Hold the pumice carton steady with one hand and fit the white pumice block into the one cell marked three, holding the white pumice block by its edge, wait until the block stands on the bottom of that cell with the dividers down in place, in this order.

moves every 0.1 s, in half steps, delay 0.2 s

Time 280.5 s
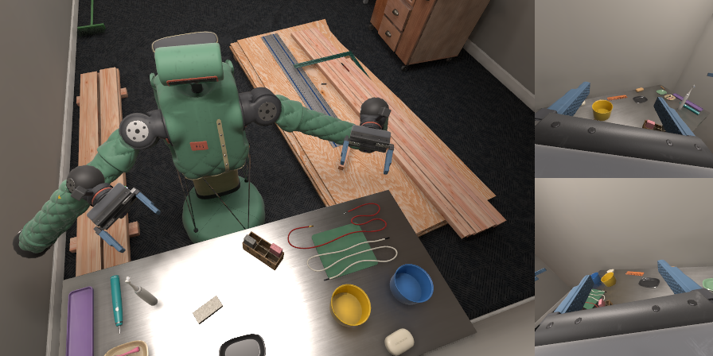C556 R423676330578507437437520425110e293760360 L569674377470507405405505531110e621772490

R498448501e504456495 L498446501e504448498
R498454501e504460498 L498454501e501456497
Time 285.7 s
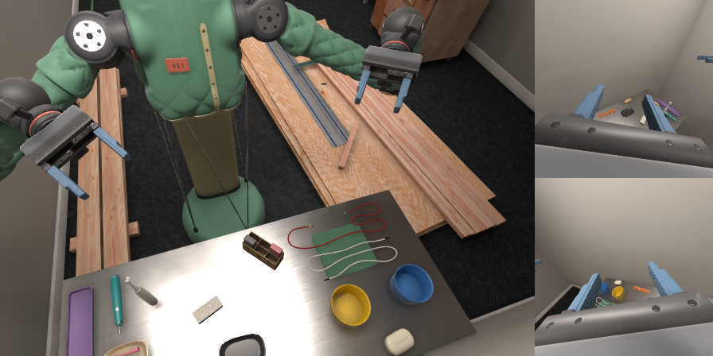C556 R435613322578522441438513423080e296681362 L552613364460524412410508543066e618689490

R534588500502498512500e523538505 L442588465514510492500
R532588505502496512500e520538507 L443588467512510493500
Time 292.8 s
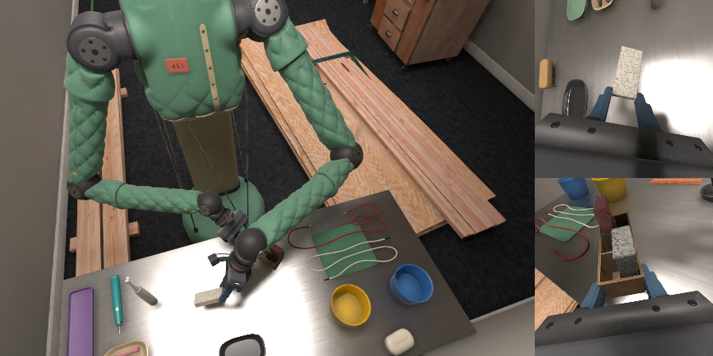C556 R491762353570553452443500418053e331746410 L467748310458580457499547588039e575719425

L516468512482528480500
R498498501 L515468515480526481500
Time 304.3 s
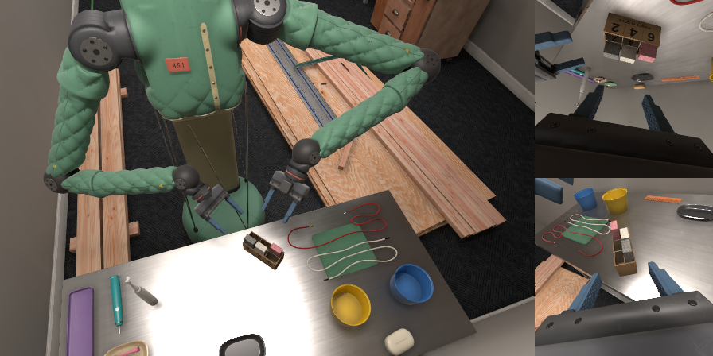C556 R474740365570553452443500418080e314738411 L506716359456564437582499442066e628660471

hold
hold
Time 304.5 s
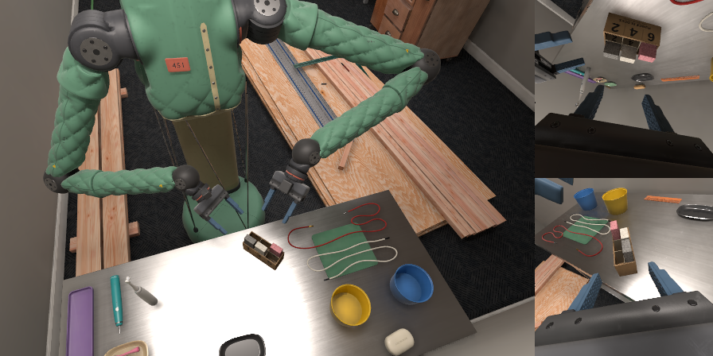C556 R474740365570553452443500418080e314738411 L506716359456564437582499442066e628660471

hold
hold
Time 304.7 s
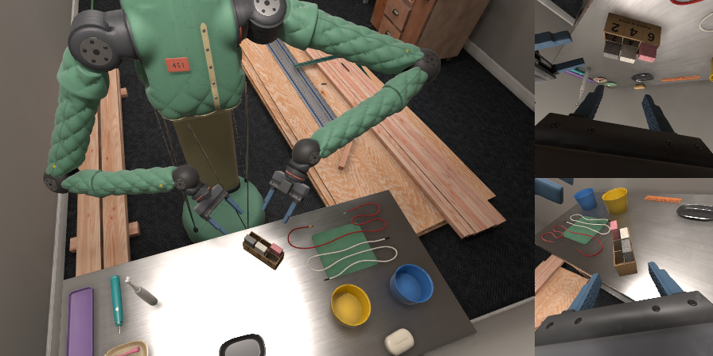C556 R474740365570553452443500418080e314738411 L506716359456564437582499442066e628660471

hold
hold
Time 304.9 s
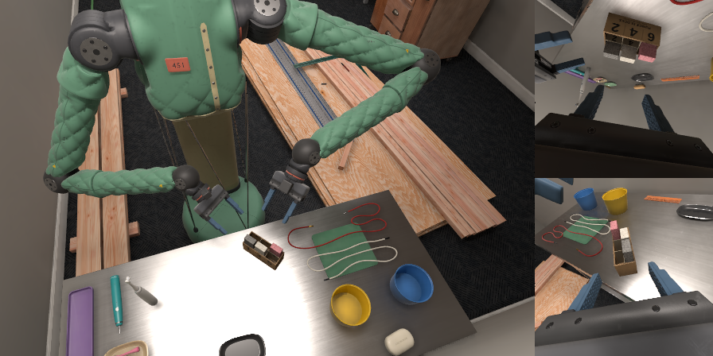C556 R474740365570553452443500418080e314738411 L506716359456564437582499442066e628660471

hold
hold
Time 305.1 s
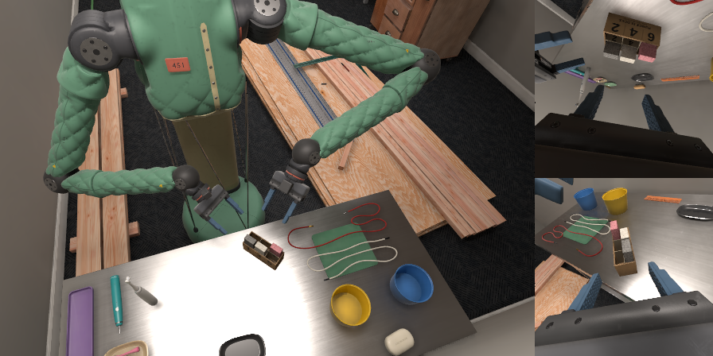C556 R474740365570553452443500418080e314738411 L506716359456564437582499442066e628660471

done
